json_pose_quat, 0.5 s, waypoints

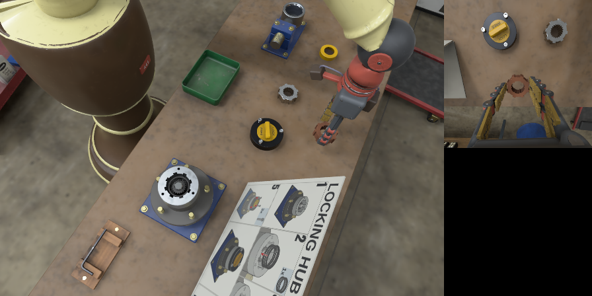R 762 -78 84, 1 -2 -100, 10 99 -2, 55. Camera 629 -487 726, -13 38 -91, 94 35 1
{"arm": {"position": [0.762, -0.078, 0.084], "rotation": [0.004, 0.051, 0.999, -0.009], "gripper": 0.055}}

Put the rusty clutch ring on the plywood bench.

{"arm": {"position": [0.768, -0.073, 0.039], "rotation": [0.002, 0.048, 0.999, -0.006], "gripper": 0.046}}
